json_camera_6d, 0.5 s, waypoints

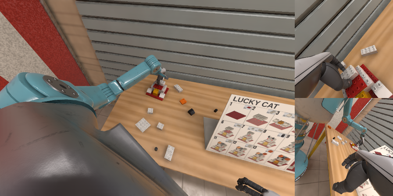R 355 348 372, -10 49 86, -57 -74 36, 60, tips 15 10 125, 21 84 126, 4 85 125. L 88 -115 739, 0 61 79, -47 70 -54, 15, tips 16 -26 124, 15 -68 125, 6 -44 63. Base. Head 45 52. Camera 587, 0 -62 -79
{"right": {"position": [0.355, 0.348, 0.372], "rotation": [-0.819, 0.454, -0.351, -0.565, -0.743, 0.359], "gripper": 0.060, "thumb": [0.015, 0.010, 0.125], "index": [0.021, 0.084, 0.126], "middle": [0.004, 0.085, 0.125]}, "left": {"position": [0.088, -0.115, 0.739], "rotation": [0.884, 0.368, -0.287, -0.467, 0.699, -0.542], "gripper": 0.015, "thumb": [0.016, -0.026, 0.124], "index": [0.015, -0.068, 0.125], "middle": [0.006, -0.044, 0.063]}, "base": [0.000, 0.000, 0.000], "head": [0.786, 0.908]}

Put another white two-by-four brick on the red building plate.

{"right": {"position": [0.354, 0.348, 0.372], "rotation": [-0.819, 0.454, -0.351, -0.566, -0.742, 0.359], "gripper": 0.060, "thumb": [0.015, 0.009, 0.125], "index": [0.021, 0.084, 0.126], "middle": [0.004, 0.085, 0.125]}, "left": {"position": [0.089, -0.113, 0.738], "rotation": [0.885, 0.367, -0.287, -0.466, 0.699, -0.543], "gripper": 0.000, "thumb": [0.016, -0.028, 0.124], "index": [0.016, -0.065, 0.125], "middle": [0.006, -0.044, 0.063]}, "base": [0.000, 0.000, 0.000], "head": [0.785, 0.909]}
